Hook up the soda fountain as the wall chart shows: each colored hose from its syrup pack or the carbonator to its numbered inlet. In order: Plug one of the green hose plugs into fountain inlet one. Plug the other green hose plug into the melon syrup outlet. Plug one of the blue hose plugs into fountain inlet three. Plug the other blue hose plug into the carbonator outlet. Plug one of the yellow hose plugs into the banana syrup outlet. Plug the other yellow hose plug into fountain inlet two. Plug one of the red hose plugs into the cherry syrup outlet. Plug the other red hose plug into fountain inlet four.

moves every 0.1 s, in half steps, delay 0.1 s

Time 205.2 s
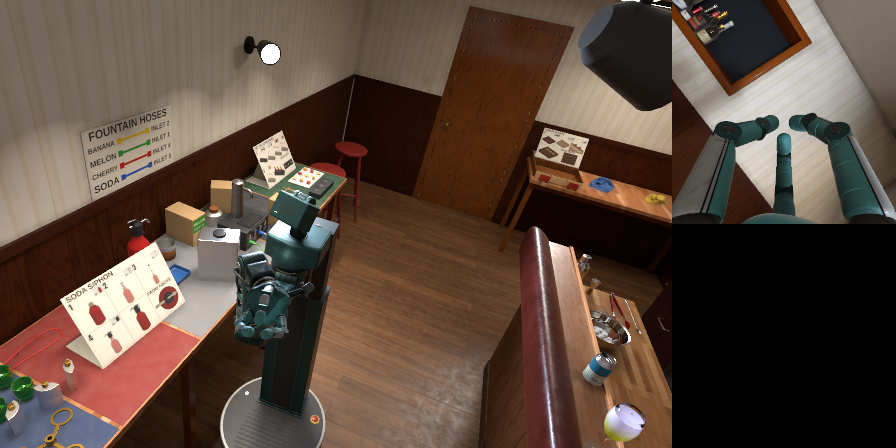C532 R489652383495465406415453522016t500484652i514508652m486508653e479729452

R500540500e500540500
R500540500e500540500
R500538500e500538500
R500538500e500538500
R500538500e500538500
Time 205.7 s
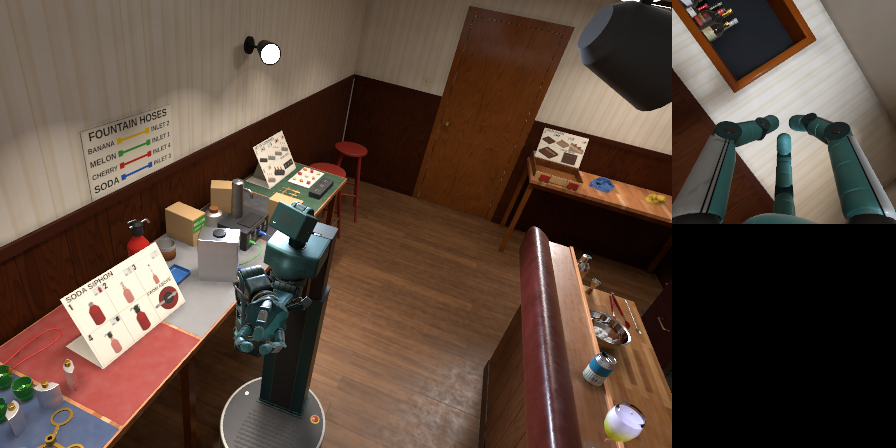C532 R489663383495465406415453522016t500484652i514508652m486508653e479740452

R500540500e500540500
R500540500e500540500
R500538500e500538500
R499534502e499534502
R499538502e500538500
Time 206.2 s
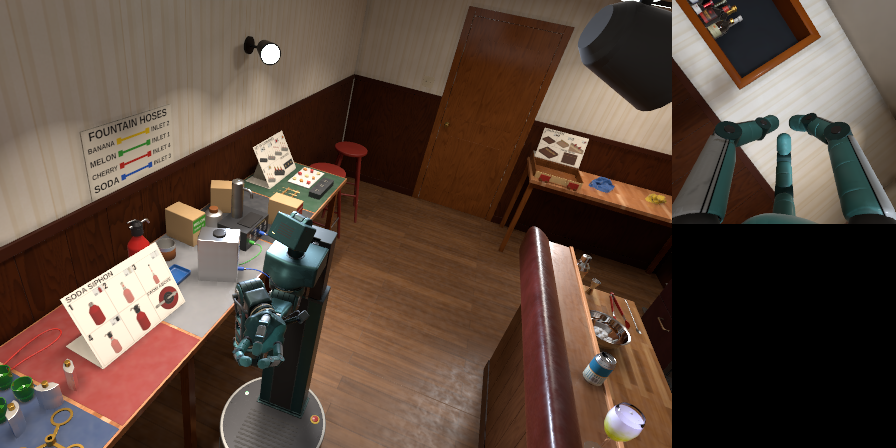C532 R489674383495465406415453522016t500484652i514508652m486508653e479750452

R500540500e500540500
R500540500e500538500
R500540500e500540500
R500538500e500538500
R500538500e500538500
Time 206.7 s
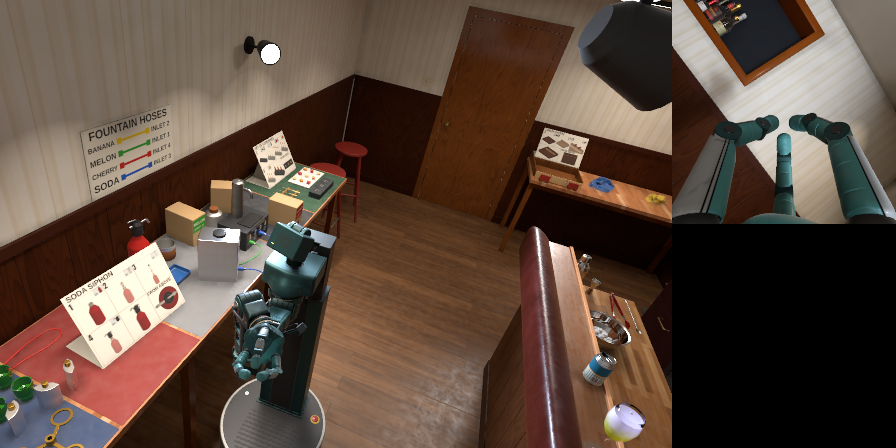C532 R489684383495465406415453522016t500484652i514508652m486508653e479761452

R500538500e500538500
R500538500e500538500
R500536500e500536500
R500536500e500536500
R500536500e500536500
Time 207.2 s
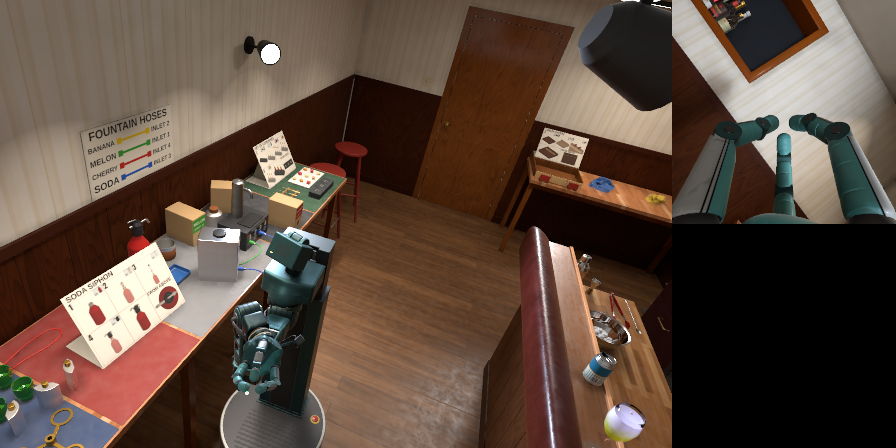C532 R489694383495465406415453522016t500484652i514508652m486508653e479771452

R500536500e502536501
R500536500e501536503
R500532500e502532504
R500526500e501526503
R502516501
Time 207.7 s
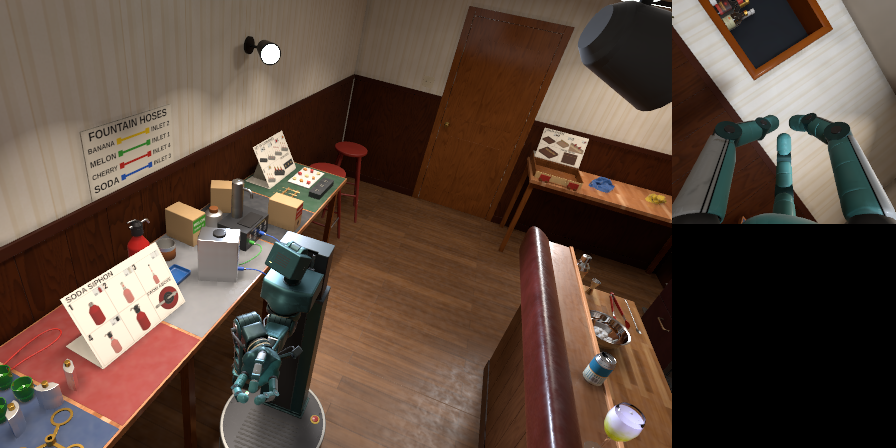C532 R489704383495465406415453522016t500484652i514508652m486508653e479780453

R502508501
hold
hold
hold
R499502502e499502502
R499506502
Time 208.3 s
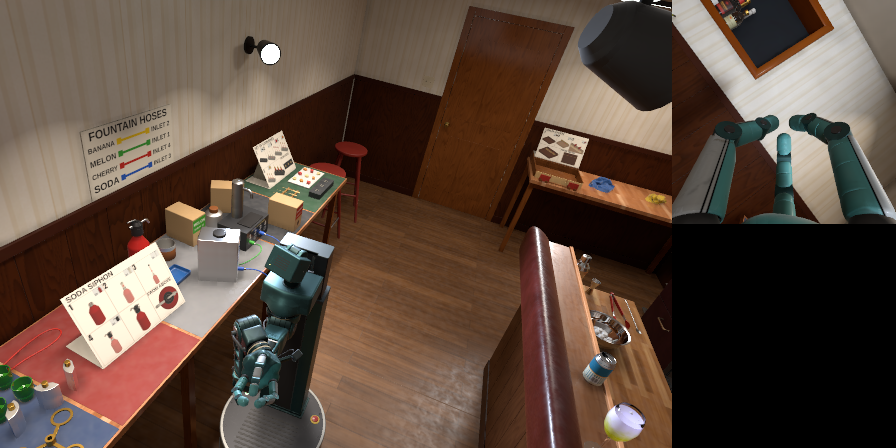C532 R489706383495465406415453522016t500484652i514508652m486508653e479782453

R500514500e500514500
R500522500e500522500
R501532498e500530500
R500536500e500538500
R500544500e498546499
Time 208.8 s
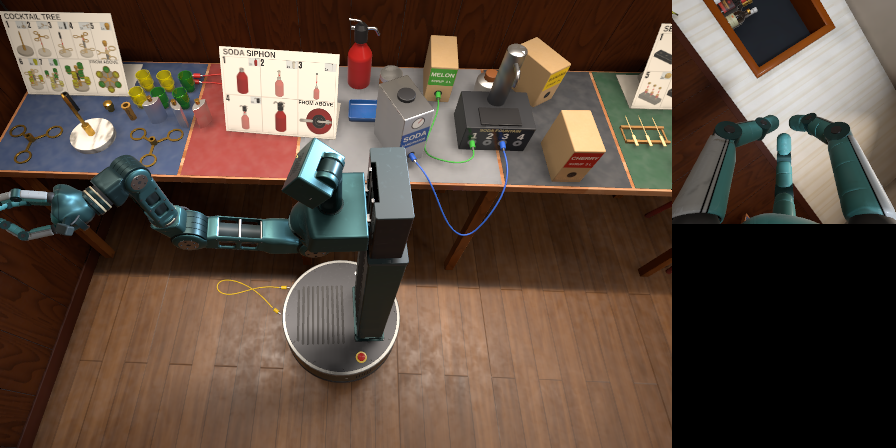C561 R336669348409465475494453588016t500484652i514508652m486508653e398746379

R500550500e497550500
R498550501e497550500
R500540500e500540500
R500540500e500540500
R500538500e500538500
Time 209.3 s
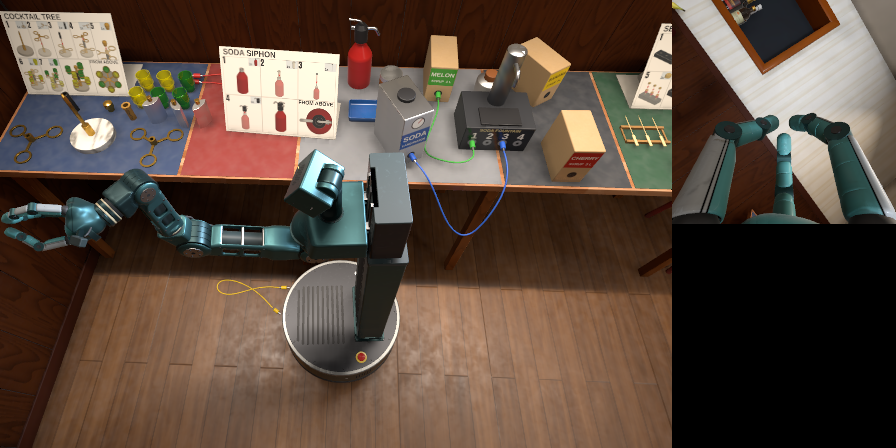C561 R336681348410465475494453588016t500484652i514508652m486508653e398758379

R500538500e500538500
R500540500e500540500
R500540500e500540500
R500538500e500538500
R500538500e500538500
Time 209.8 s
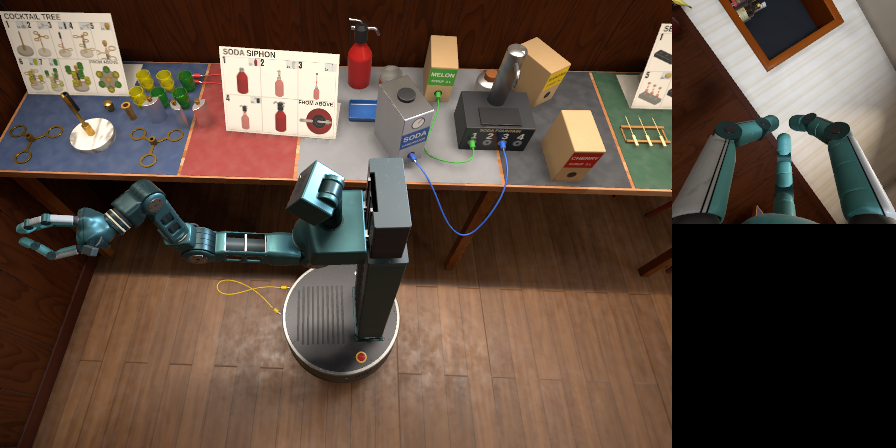C561 R336692348410465475494453588016t500484652i514508652m486508653e398769379

R500540500e500540500
R500540500e500538500
R500538500e500538500
R500538500e500538500
R500538500e500540500
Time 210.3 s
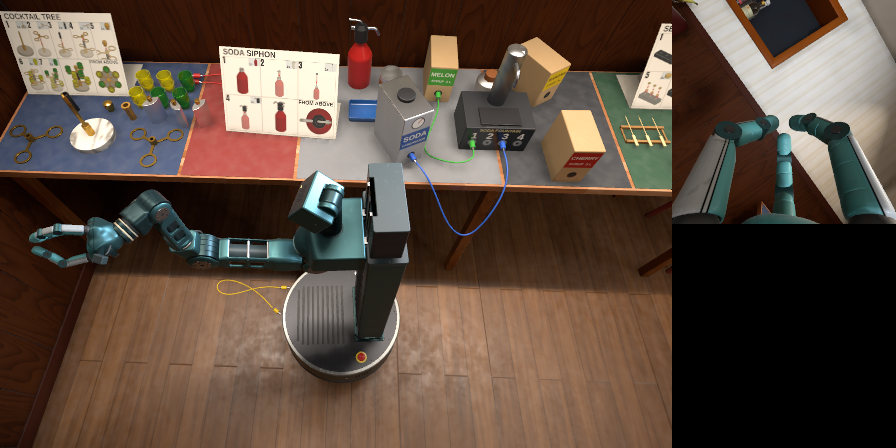C561 R336702348410465475494453588016t500484652i514508652m486508653e398779379

R500536500e500536500
R500536500e500536500
R500536500e500538500
R500534500e500534500
R500534500e500534500
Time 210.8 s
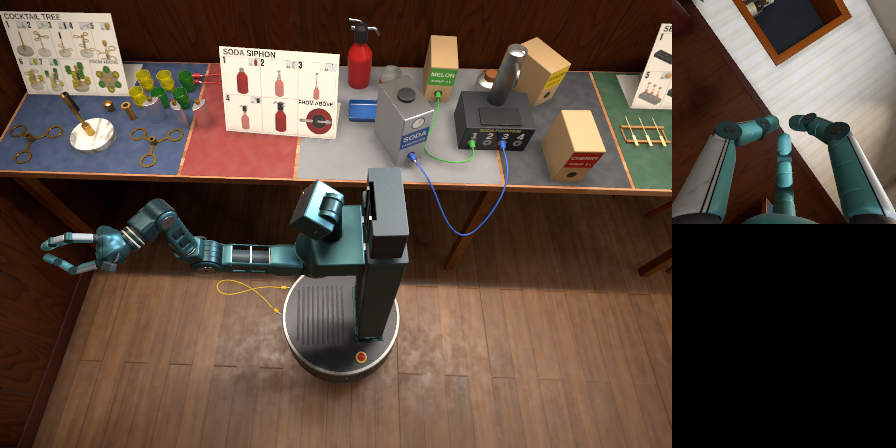C561 R336712348410465475494453588016t500484652i514508652m486508653e398789379

R501536502e500536500
R500536500e500536500
R500534500e500534500
R500532500e502532499
R500538500e500538500
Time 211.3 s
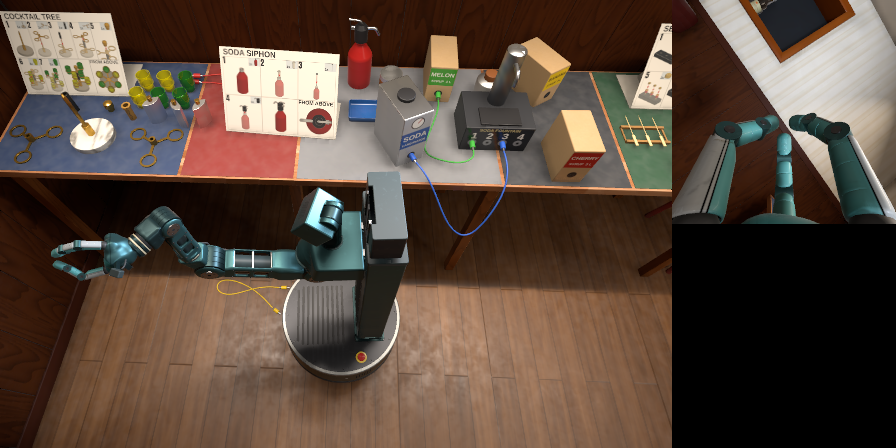C561 R336721348410465475494453588016t500484652i514508652m486508653e398798379

R500538500e500538500
R500538500e500538500
R500538500e500538500
R500536500e500536500
R500536500e500536500
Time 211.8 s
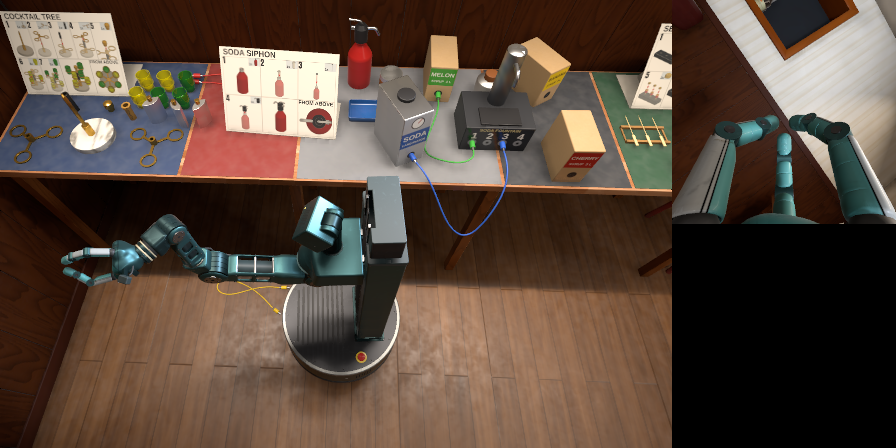C561 R336731348410465475494453588016t500484652i514508652m486508653e398808379

R500532500e503532500
R500526500e504526499
R500516500e503516500
R503506500
hold
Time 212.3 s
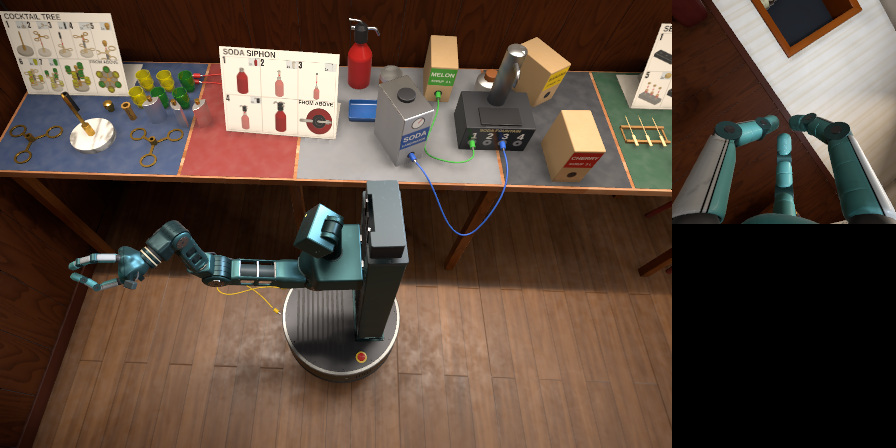C561 R336739348409465475494453588016t500484652i514508652m486508653e399815379

R500502500
hold
hold
R480518510507504500500t500498500i502501500m499501500
R459538522517508499500t500492500i507504500m494504500
R439560532526512498500t500491500i507504500m493504500
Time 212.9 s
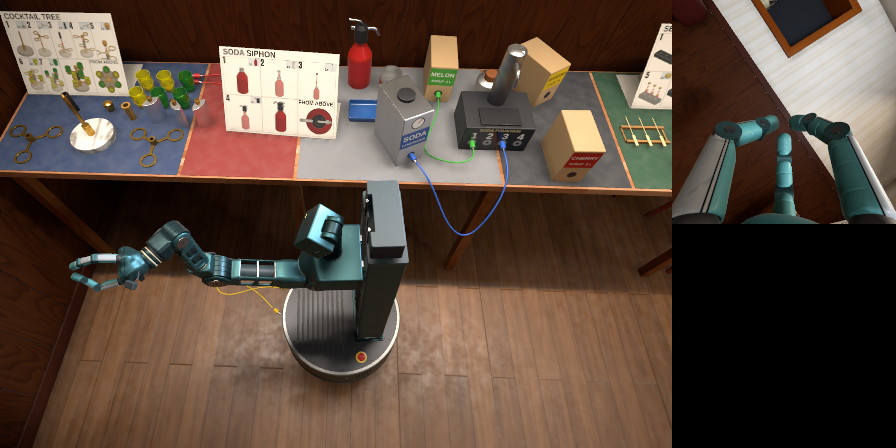C561 R335740349409466476495451587016t500484652i514508652m486508653e398816379

R431572538532514496500
R432580542535512496500
R436584541538510496500
R439590542538510496500
R444592538538508494500
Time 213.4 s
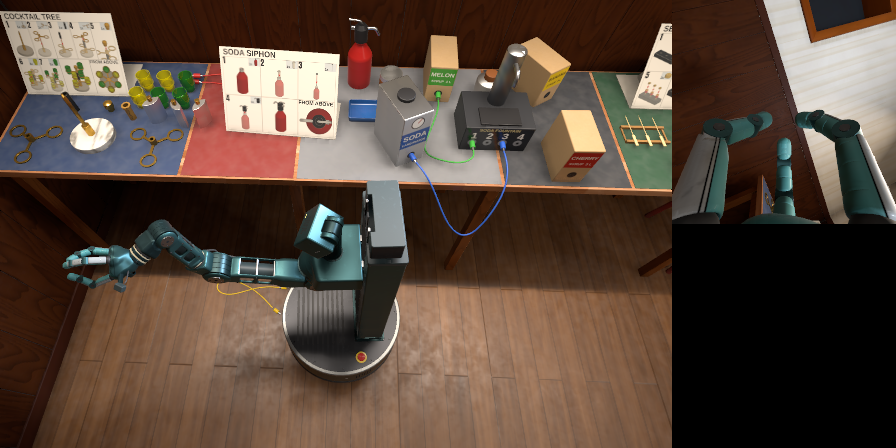C561 R318759359406475477502428570033t500475652i521512652m479512653e397822385

R449594539538504494500
R455596540538502494500
R461600538538500494500
R465602534537498492500
R471604532537496492500
